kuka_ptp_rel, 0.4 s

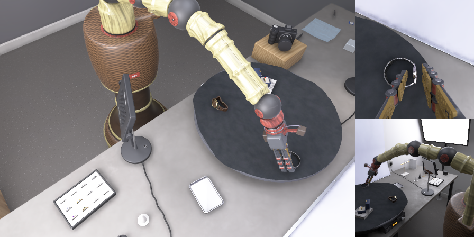R joints -22 74 1 42 13 32 146, 924 404 120, 43 30 -85, 71 -69 11, 33. Torso joints 284. Camera 1194 -142 1012, -55 21 -81, 37 93 0

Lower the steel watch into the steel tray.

PTP_REL {A1 0.00, A2 0.41, A3 -0.12, A4 -0.42, A5 -0.03, A6 0.13, A7 0.03}
GRIP(0.3)
